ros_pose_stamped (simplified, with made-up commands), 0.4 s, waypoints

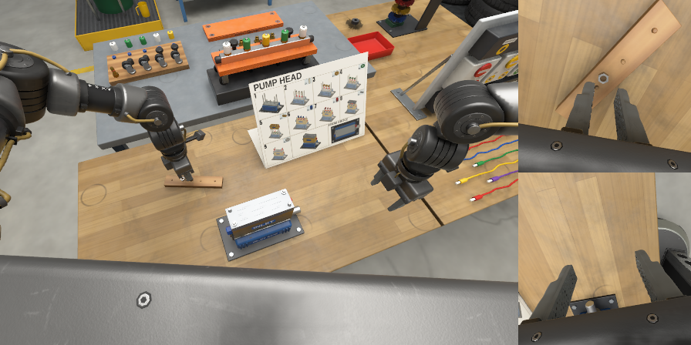R 398 -310 184, 0 1 -100, -92 -39 -1, 68. L 498 260 66, 0 0 -100, -86 -51 0, 24. Base. Head 3 60. Camera 117 3 761, 50 2 -87, 5 -100 0
right_pose: {position: {x: 0.3977, y: -0.3101, z: 0.1844}, orientation: {x: -0.834, y: 0.551, z: 0.001, w: 0.004}}
right_gripper: {position: 0.0678}
left_pose: {position: {x: 0.4979, y: 0.2596, z: 0.0658}, orientation: {x: 0.870, y: -0.493, z: 0.001, w: 0.001}}
left_gripper: {position: 0.0240}
base: {forward: 0.0000, left: 0.0000, turn_left: 0.000}
head: {pan: 0.050, tilt: 1.051}

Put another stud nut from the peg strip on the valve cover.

right_pose: {position: {x: 0.3977, y: -0.3100, z: 0.1844}, orientation: {x: -0.834, y: 0.551, z: 0.001, w: 0.004}}
left_pose: {position: {x: 0.5015, y: 0.2568, z: 0.0290}, orientation: {x: 0.906, y: -0.422, z: 0.002, w: 0.000}}
